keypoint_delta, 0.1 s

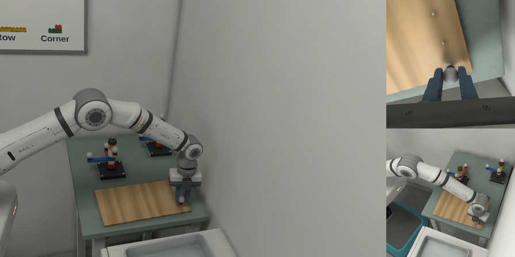R 88 917 1104, 0 100 0, 98 0 17, 23. Camera 968, 7 49 87, 99 -14 0

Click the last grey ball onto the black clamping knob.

R483460511522501503476501495
